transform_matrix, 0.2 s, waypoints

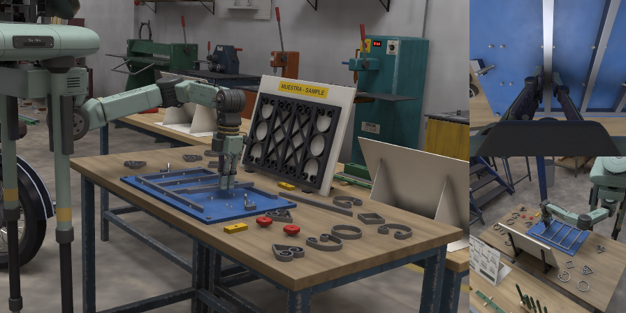R 425 -485 896, -4 1 -100, 25 97 0, 14. Base. Camera -916 -1557 1359, 77 60 -22, 62 -78 4
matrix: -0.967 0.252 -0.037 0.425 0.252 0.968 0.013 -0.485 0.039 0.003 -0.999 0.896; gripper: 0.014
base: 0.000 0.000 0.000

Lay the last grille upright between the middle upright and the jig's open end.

matrix: -0.967 0.252 -0.038 0.425 0.252 0.968 0.013 -0.485 0.040 0.003 -0.999 0.894; gripper: 0.000
